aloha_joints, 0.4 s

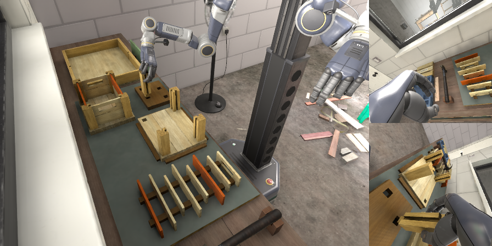R joints 49 22 -26 89 54 -95 -111, 487 -276 940, 48 -1 -88, 2 100 0, 31, tips 15 22 124, 24 67 126, 7 68 125, -10 40 63, -21 40 57. L joints -64 -63 139 130 85 -103 20, 265 413 1195, 11 -5 -99, -93 -35 -8, 24, tips 15 -27 124, 24 -66 125, 7 -66 125, -10 -40 66, -22 -39 60. Torso joints 678. Base. Camera 783 668 1550, -34 -65 -68, -88 48 -1
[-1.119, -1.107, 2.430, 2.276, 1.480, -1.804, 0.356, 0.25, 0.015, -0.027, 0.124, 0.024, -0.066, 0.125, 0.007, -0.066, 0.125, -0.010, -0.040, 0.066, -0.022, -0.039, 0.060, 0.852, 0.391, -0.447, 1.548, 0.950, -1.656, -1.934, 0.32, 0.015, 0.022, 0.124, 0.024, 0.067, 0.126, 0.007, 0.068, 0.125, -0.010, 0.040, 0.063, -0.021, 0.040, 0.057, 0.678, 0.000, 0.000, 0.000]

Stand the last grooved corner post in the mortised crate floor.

[-1.120, -1.107, 2.429, 2.276, 1.479, -1.803, 0.357, 0.25, 0.015, -0.028, 0.124, 0.024, -0.066, 0.125, 0.007, -0.067, 0.125, -0.011, -0.040, 0.066, -0.021, -0.039, 0.059, 0.659, 0.459, -0.496, 1.552, 0.923, -1.543, -1.726, 0.17, 0.016, 0.036, 0.121, 0.023, 0.058, 0.124, 0.006, 0.062, 0.123, -0.010, 0.040, 0.059, -0.021, 0.041, 0.054, 0.678, 0.000, 0.000, 0.000]
